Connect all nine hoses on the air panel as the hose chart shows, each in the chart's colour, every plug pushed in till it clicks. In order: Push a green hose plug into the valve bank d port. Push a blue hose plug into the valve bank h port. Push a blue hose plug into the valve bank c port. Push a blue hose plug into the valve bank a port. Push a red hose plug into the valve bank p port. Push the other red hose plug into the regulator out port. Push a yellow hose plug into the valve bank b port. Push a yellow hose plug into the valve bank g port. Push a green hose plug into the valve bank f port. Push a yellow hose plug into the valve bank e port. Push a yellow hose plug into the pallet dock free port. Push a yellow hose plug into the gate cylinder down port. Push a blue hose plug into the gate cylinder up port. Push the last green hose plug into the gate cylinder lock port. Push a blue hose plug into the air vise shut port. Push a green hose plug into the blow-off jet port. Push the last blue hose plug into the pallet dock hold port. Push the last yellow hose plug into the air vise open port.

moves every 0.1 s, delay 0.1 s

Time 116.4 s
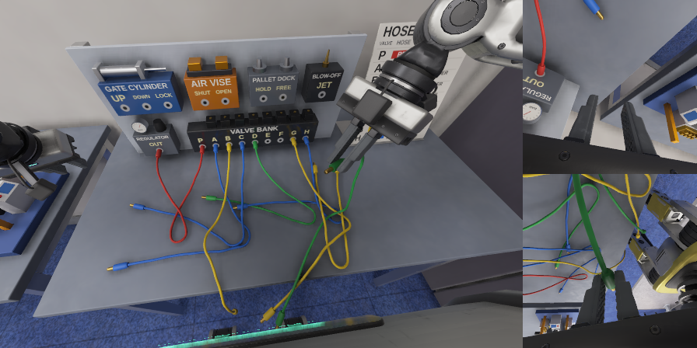C552 R530569304457588479543500410014e615523278 L391587317477587544411500454031e369525231 E493552

R491522530500532501500
R492522530500531501500
R492522530501531501500e496502506
R492522530501532501500e495500508
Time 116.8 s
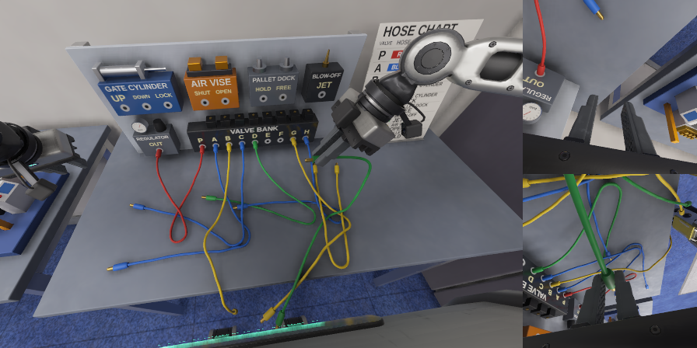C552 R526579317451587501497499400014e614525279 L391587317477587544411500454031e369525231 E493552

R491521530501532502500e491501512
R491522529501531501500
R492522530501531501500
R493522530501532501500
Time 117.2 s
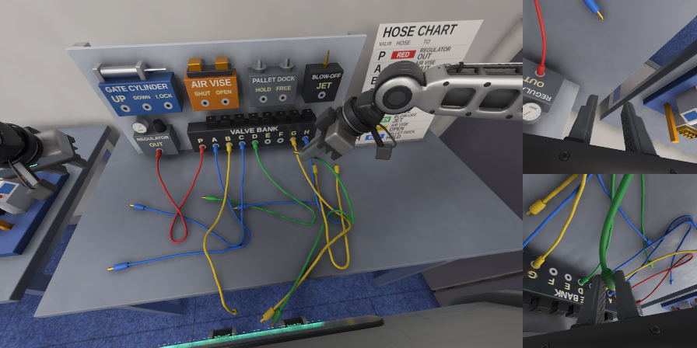C552 R522590332456586527447500415014e609526285 L391588317477587544411500454031e369525231 E493552

R493522530501532501500
R492522530501532500500
R492522530502532500500
R493522529502531500500e469514523
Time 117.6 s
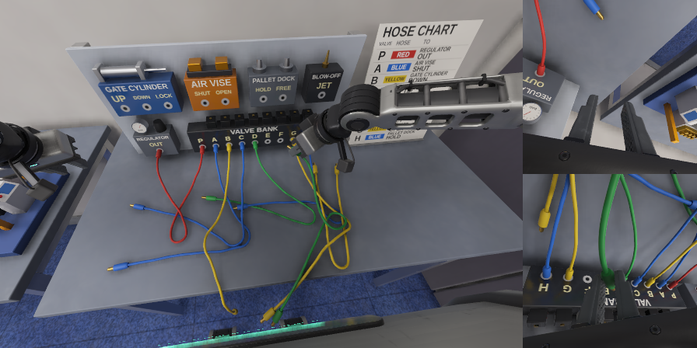C552 R519599343470585543418500443014e599532295 L391588317477587544411500454031e369525231 E493552

R493521528502529500500
R494521526501524500500
R495522524501519500500
R497521520501512500500
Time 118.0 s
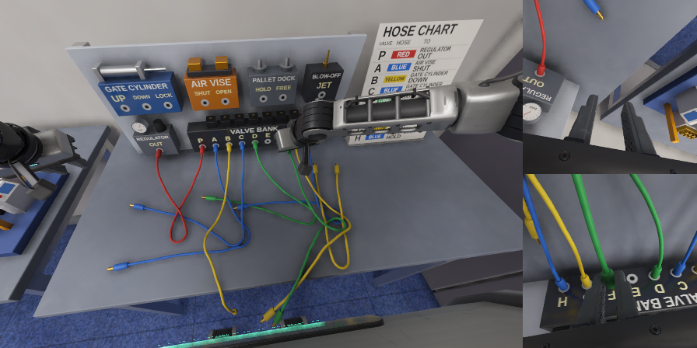C552 R517608355489584553402500479014e585539303 L391588317477587544411500454031e369525231 E493552

R497518515
R498513510500501500500
R499509506
R499505503
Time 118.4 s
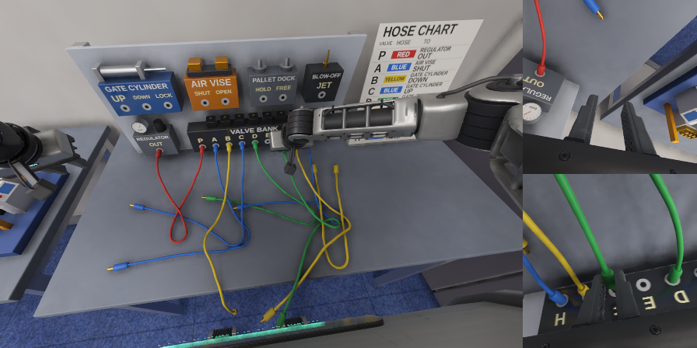C552 R516616361493584554401500487014e581543304 L391587317477587544411500454031e369525231 E493552

R499501501
hold
hold
hold
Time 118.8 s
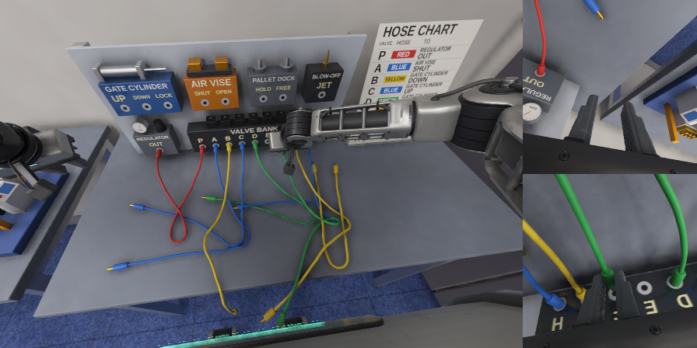C552 R516616361493584554401500487014e581543304 L391588317477587544411500454031e369525231 E493552

hold
R500500504
R499500507
R499500508
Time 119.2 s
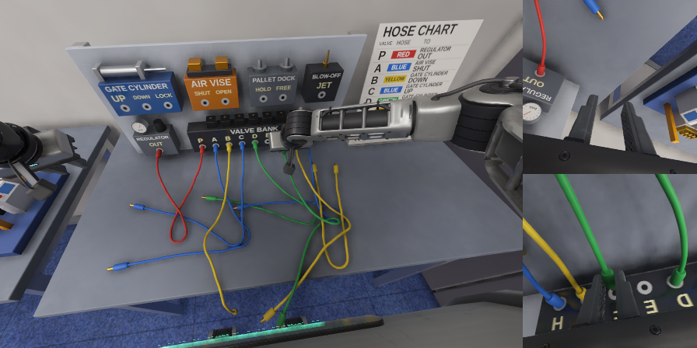C552 R516616362493584554401500487014e580543304 L391587317477587544411500454031e369525231 E493552

R499501508
R499500509
R499500509
R498499510e494496503
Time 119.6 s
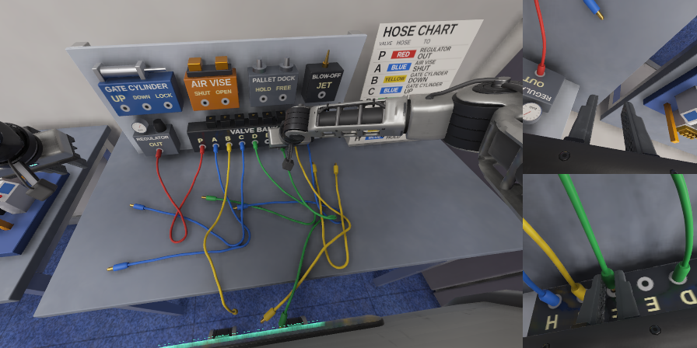C552 R515616366493584554401500487014e578544305 L391588317477587544411500454031e369525231 E493552

R498498511
R498497513
R498496514501500501500
R498496511
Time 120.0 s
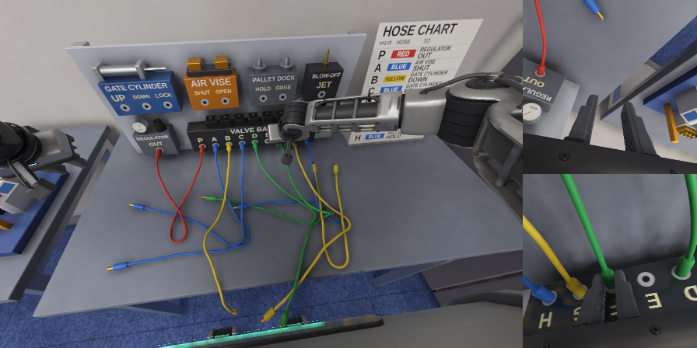C552 R515616369493585552401500487014e575543306 L391587317477587544411500454031e369525231 E493552

hold
hold
hold
R498496512
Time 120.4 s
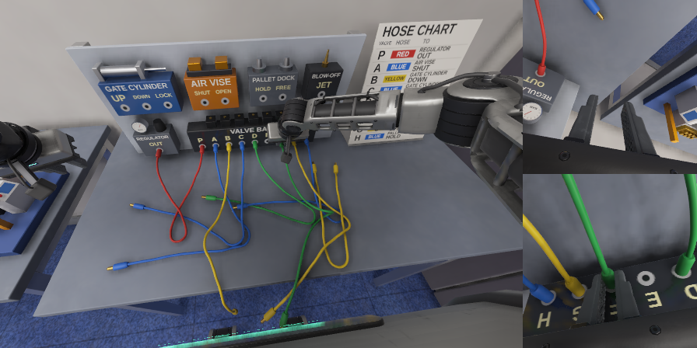C552 R514616369494586551401500487014e575543306 L391587317477587544411500454031e369525231 E493552

R498496513
hold
hold
hold
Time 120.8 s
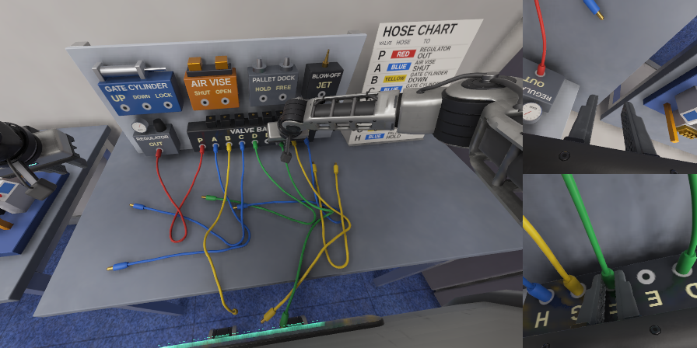C552 R514616370493585552401500487014e575543306 L391587317477587544411500454031e369525231 E493552

R499498504
R500499499
R500500498
R500499499501500500517
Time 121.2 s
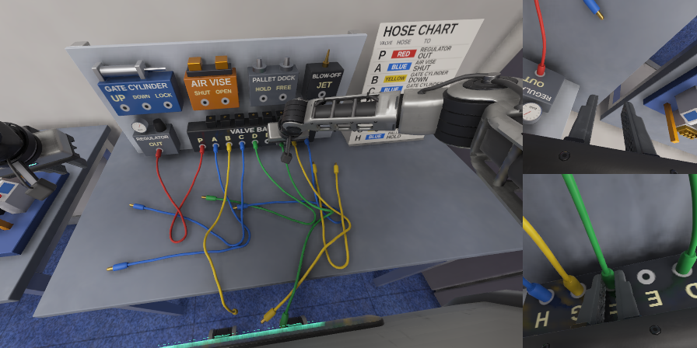C552 R515616370493584553401500487014e576543305 L391587317477587544411500454031e369525230 E493552

R500499499500500500500
hold
hold
hold
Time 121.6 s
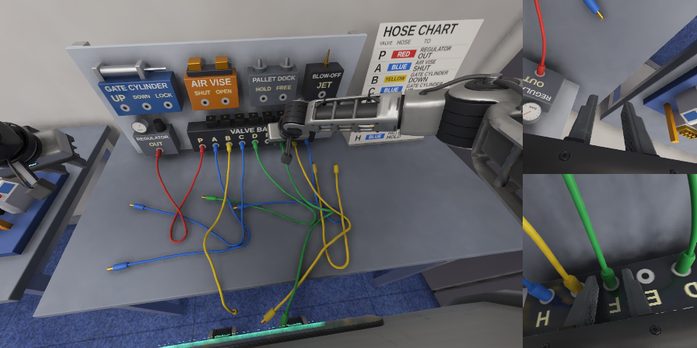C552 R515616370493584554401500487031e576543306 L391587317477587544411500454031e369525231 E493552

hold
R501496495
R502491490
R503486484
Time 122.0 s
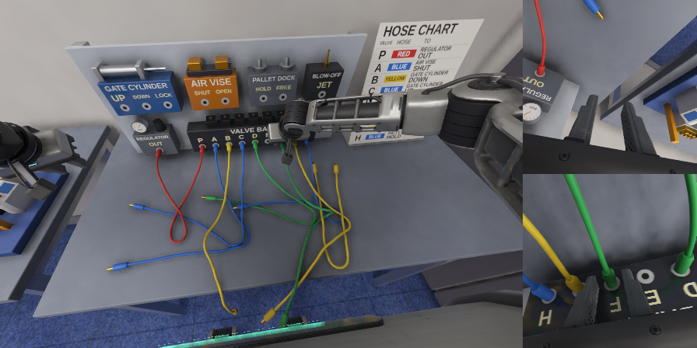C552 R515614368493584554401500487031e578542305 L391587317477587544411500454031e369525231 E493552

R507484479500501500500
R513486475499503500500e520489493
R520489472499504500500e522490491
R527494472498505499500
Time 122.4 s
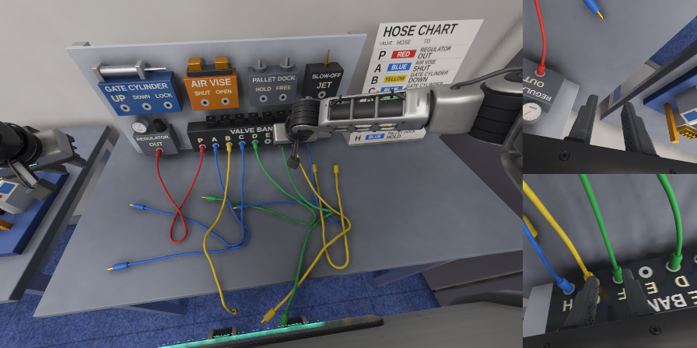C552 R522608356495584553400500491031e587538302 L391588317477587544411500454031e369525231 E493552

R533498473498507500500
R536503475498508500500
R536508477498507500500
R530511481498506500500
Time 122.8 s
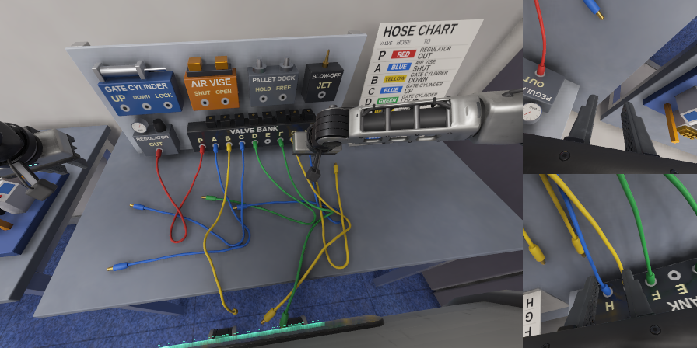C552 R535609346500586551400500501031e599538294 L391587317477587544411500454031e369525231 E493552

R524511486498505500500
R515510491499503499500
R508508495500502499500e504500497
R504505498e501497500
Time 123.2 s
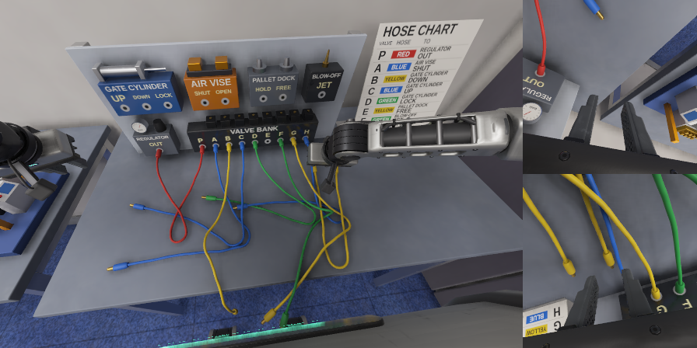C552 R542613342503586550400500506031e603539290 L391587317477587544411500454031e369525231 E493552

Re500499500
hold
hold
R505503510499498500494
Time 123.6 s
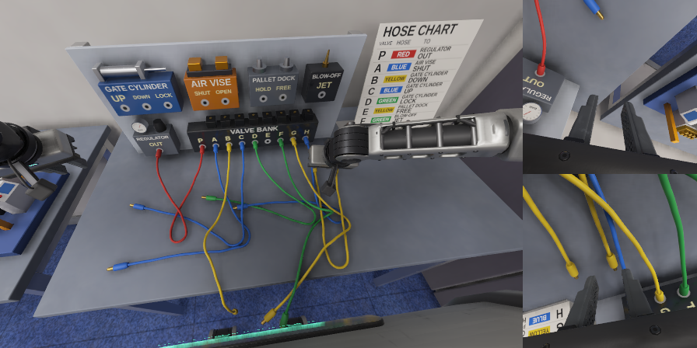C552 R543614342503586550400500506031e603539290 L391587317477587544411500454031e369525231 E493552

R510507520499497500492
R511513520499497500500
R508520514499497500500
R503521508
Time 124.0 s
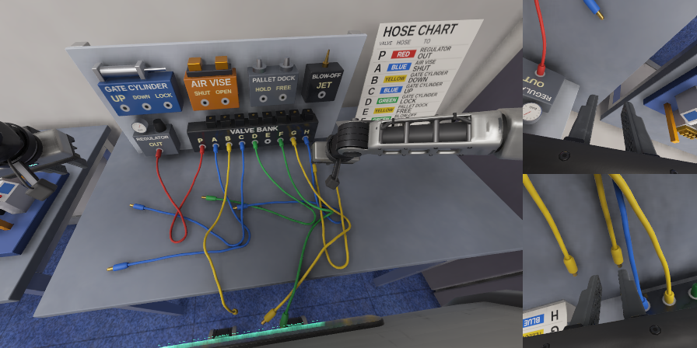C552 R547620350501587549400500502023e603540291 L391587317477587544411500454031e369525231 E493552

R498518503
R492511500
R490505499
R493504500
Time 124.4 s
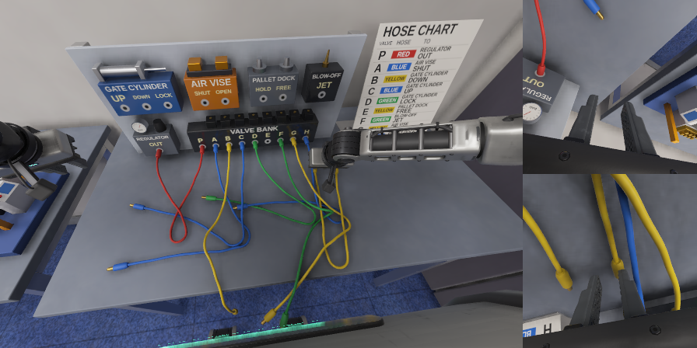C552 R544624350501587549400500501023e600543292 L391587317477587544411500454031e369525231 E493552

R499507500
R503507500e499500501
R504505500
R503503500
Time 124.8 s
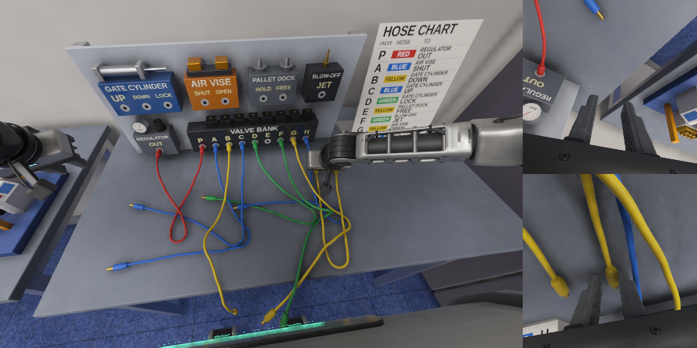C552 R545626350501587549400500501023e599544293 L391587317477587544411500454031e369525231 E493552

R502504499
R501503500
hold
hold
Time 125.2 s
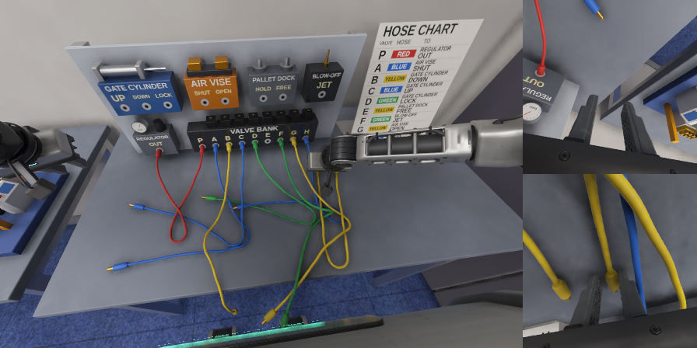C552 R545628350501587549400500501023e599544293 L391587317477587544411500454031e369525231 E493552

R499500500500500500478
hold
R500500500
hold
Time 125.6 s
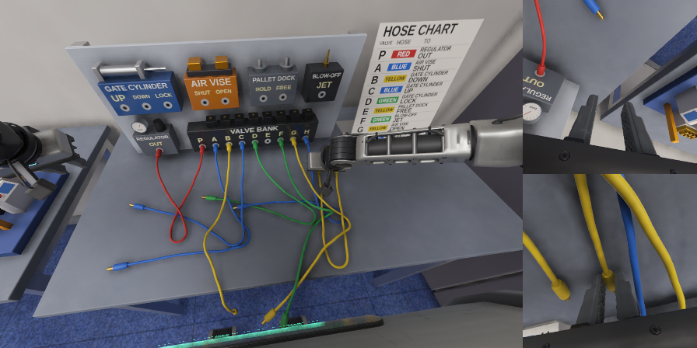C552 R545628350501587549400500501014e599544293 L391587317477587544411500454031e369525231 E493552

hold
hold
R500492500
R499483499
R496473498
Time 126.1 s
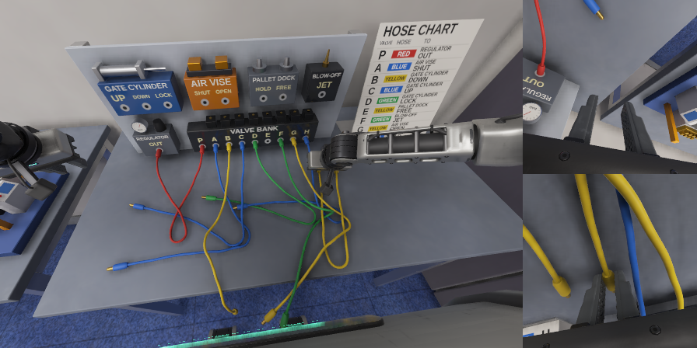C552 R545623350501587549400500502014e600543292 L391587317477587544411500454031e369525231 E493552

R493467497500499500500
R486465494e501484502
R478467491500499500500e496485506
R469472488501498500500e488490511
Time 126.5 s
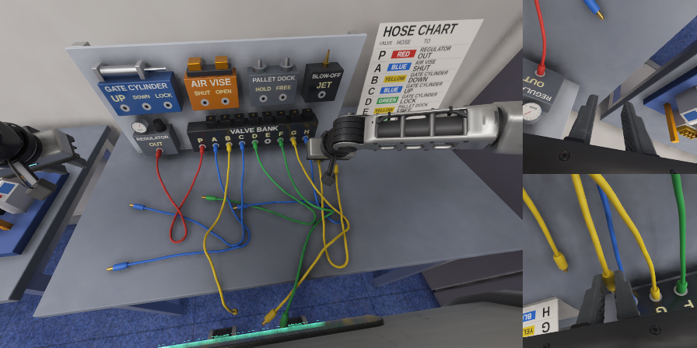C552 R537609347500587549400500500014e601537293 L391588317477587544411500454031e369525231 E493552

R462478488501496500500e481495515
R457483491501496500500e476497518
R455487495501496500500e469499520
R456492504502495500500e467500519
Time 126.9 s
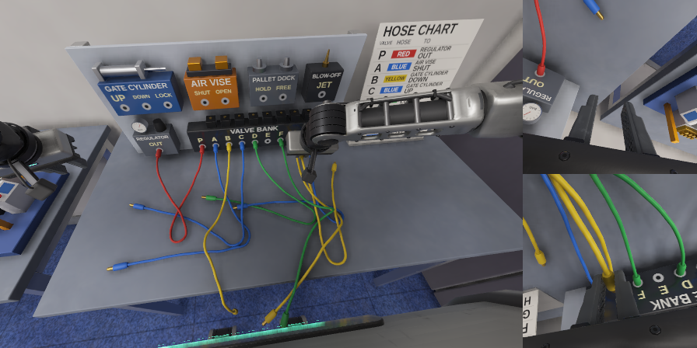C552 R519602343497586551400500493014e591535300 L391587317477587544411500454031e369525231 E493552

R460498513502495501500e468502516
R468508520501496501500
R476516524501497500500
R485522524501498500500
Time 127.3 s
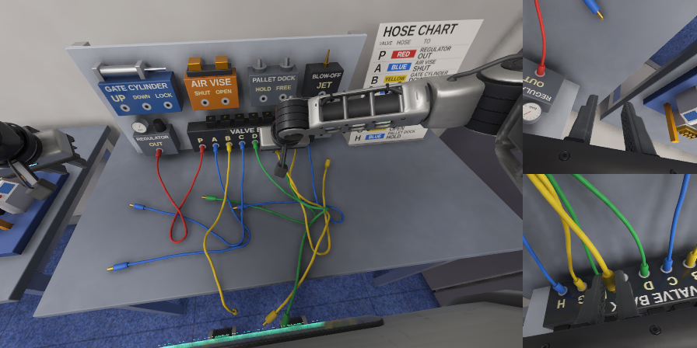C552 R507605351494585552401500489014e578538306 L391587317477587544411500454031e369525231 E493552

R492525522
R497523518
R499517514
R499511509
